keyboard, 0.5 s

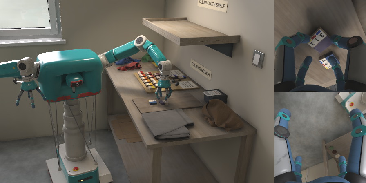R -585 667 1471, 1 100 0, 90 -1 44, 126, tips 0 -73 123, 72 0 123, 0 72 123, -72 0 123. L 183 761 1767, 0 100 -1, 40 -1 -92, 53, tips 0 33 123, 34 0 123, 0 -33 123, -34 0 123. Base. Camera 1623, 0 38 93, 100 -1 0

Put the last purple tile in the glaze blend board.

L> d2 f28 s1 x12 thumb 0 -9 0 index -5 0 0 middle 0 4 0 ring 5 0 0
